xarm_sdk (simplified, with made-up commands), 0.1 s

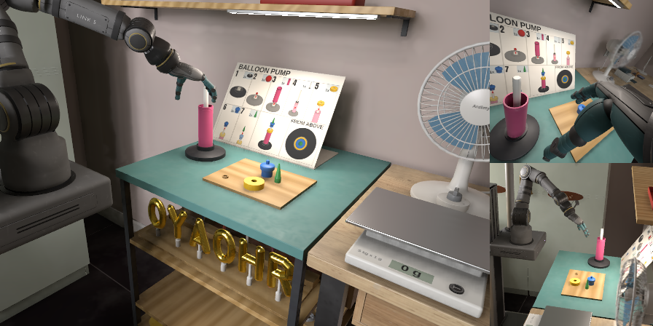R 450 -109 1093, 38 20 -90, 56 -83 5, 81, tips 13 -10 103, 18 88 105, 3 90 106. Base. Camera -267 -778 1300, 76 53 -38, 58 -81 5
arm.set_servo_cartesian([450.3, -108.6, 1092.6, 176.7, -25.3, 35.6])
arm.set_gripper_position(850)
arm.move_thumb(12.5, -10.1, 103.2)
arm.move_index(18.0, 88.1, 104.6)
arm.move_middle(3.1, 89.7, 105.8)
base.move(0.0, 0.0, 0.0)

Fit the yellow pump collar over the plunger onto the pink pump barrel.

arm.set_servo_cartesian([459.8, -170.4, 1098.4, 177.2, -23.8, 39.9])
arm.move_thumb(12.6, -9.5, 103.8)
arm.move_index(18.0, 89.1, 104.6)
arm.move_middle(3.1, 90.0, 105.7)
base.move(0.0, -0.1, 0.0)
